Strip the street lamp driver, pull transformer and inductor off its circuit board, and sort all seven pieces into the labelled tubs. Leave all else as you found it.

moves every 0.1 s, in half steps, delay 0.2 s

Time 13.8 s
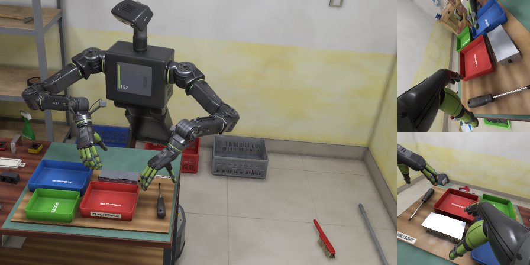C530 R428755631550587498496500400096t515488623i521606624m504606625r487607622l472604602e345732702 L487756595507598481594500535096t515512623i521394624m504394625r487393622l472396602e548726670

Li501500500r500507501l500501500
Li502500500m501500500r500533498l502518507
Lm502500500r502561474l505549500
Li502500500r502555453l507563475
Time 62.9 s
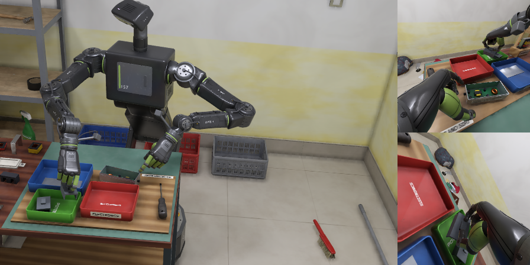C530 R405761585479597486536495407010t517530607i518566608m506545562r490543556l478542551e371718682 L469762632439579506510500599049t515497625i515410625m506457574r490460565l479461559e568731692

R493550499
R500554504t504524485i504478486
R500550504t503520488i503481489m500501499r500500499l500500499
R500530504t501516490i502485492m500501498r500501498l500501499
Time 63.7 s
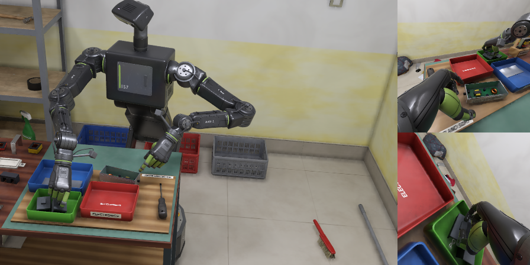C530 R400774580477596487527494404011t517530606i517567608m506546561r490544555l478543550e378723681 L469762632439579506511500599049t515497625i515410625m506457574r490460566l478461560e568731692

Rt502523488i504478487
R502506506t502525487i503476486m500500501
R508496508502498495500
R508490508504500485500l501500500
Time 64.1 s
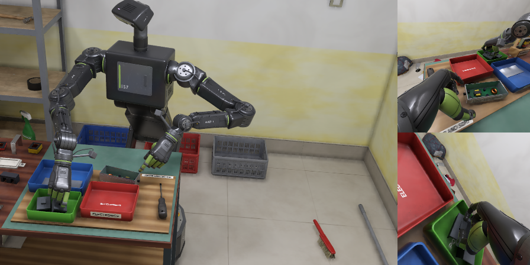C530 R400774580477596487527494404011t518530605i519567607m506545562r490543556l477542551e379723681 L469762632439579506511500599049t515497625i515410625m506457574r490460566l478461560e568732692

R502490506505502472500i505475484
R501492506505502465500t504522487i505479487
R499496507504502463500t502518490i503483491m500501498r500501498l500501499
R500498504505502461500t501514492i502487493
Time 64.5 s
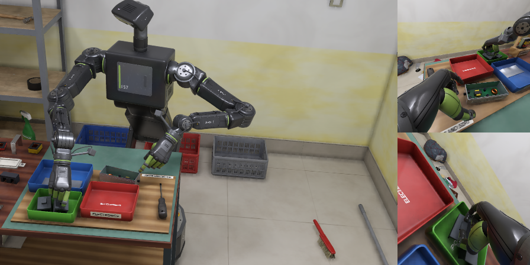C530 R402773580488599490526494404011t517530607i517566608m506545563r490543556l478542550e377724681 L469762632439579506511500599049t515497625i515410625m506457574r490460566l478461560e568731692

R500500504505504461500t500512494i502489495m500500499r500501499
R500504504504504463500t501512494m500499501r500500501l500500501
R495512504503502466500
R498512505500500474500
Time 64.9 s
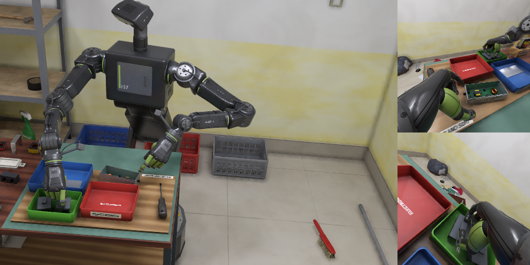C530 R403773581515599494522490403012t518529607i517566608m506546561r490544554l478543549e376726682 L469762632439579506511500599049t515497625i515410625m506457574r490460566l478461560e568731692

R498506505499500487500
R498502505t501513494i503487493l501499500
Rt500515493i503484491
Rt501518491i504482489
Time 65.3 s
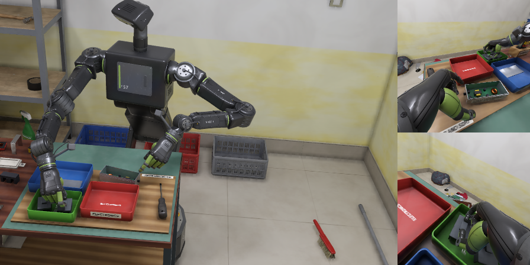C530 R403775581533594494519487403011t518530606i517566609m506545562r490544555l477543550e377729683 L469762632439579506511500599049t515497625i515410625m506457574r490460566l478461560e568731692

Rt500509496i501490495 L494498502497500493500t500489500i500512500
Rt500499500i499500500l500501500 L490498502495502483500
Rt500497501i497502500 L487498501492502475500t500490500i500511500
Rt501495501i498504500 L485500500490502472500t500491500i500512500
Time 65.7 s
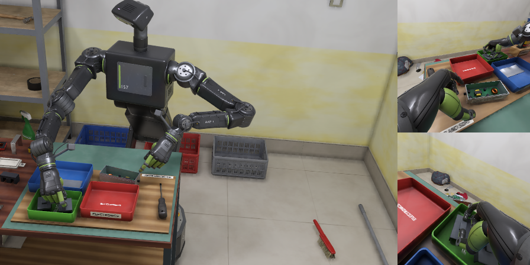C530 R403775581533594494519488403010t517530605i520566609m506545562r490544556l478542550e377729683 L469762632441581505511501599041t515492625i515416626m506457574r490460566l478461560e566732690

Rt500493501i499506500m500499503r500499502l500499502 L485498500490504472500t500491500i500512500
Rt499495500i498506499m500499506r500497504l500499503 L487498501490504472500t500491500i500506500
R501476506t499497500i500502499m500500507r500498507l500498504 L488498503490502472500t500498500i500502500
R502440510m500500506r500499504l501498505e468478501 L486498502490502472500t501489498i502514497m500500498r500500499l501500499
